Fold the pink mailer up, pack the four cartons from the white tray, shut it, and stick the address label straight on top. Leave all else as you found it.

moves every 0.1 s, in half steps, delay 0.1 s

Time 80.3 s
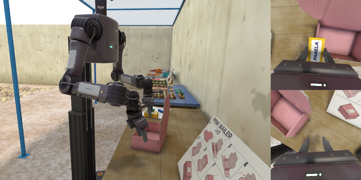C512 R511597435530593520544505410045e423538452 L529600524517598496473501404051e466541599

L482506398498504501500
L482508398
L482508398497504499500
L483508400498504501500
L483508409500504500500
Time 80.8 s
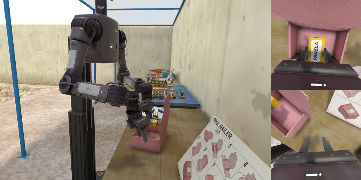C512 R511597435530593520544505410045e423538452 L525603495517598495469500405051e479541581

L489504444
L496500484
hold
hold
hold
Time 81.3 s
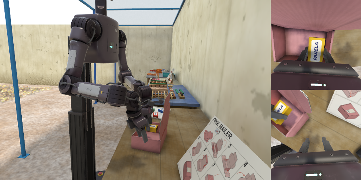C512 R511597435530593520544505410045e423538452 L523605482516598495468501405051e482540569

hold
hold
Le512496500
hold
Le516496500
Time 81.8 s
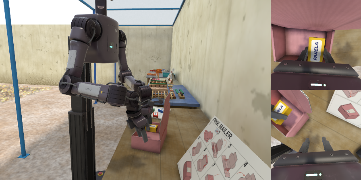C512 R511597434530593520544505410045e423538452 L523604482517598495468501405051e483539570

L499506503498500501500
L502532503e516494496
L497556504
L499564503
L499564503
